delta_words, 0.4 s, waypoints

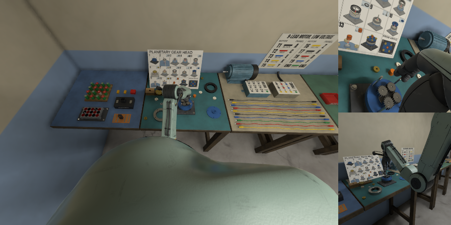R 75 684 503, 1 100 4, 64 -4 77, 115, tips 20 -13 147, 31 125 149, 8 125 149, -13 48 79. Base. Camera 1712, 0 86 51, 100 0 0

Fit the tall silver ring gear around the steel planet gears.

R left 133 down 70 near 39 tipnear 2 ccw 6 close 1t500500500i500499500m500500500r500500499 B500500500
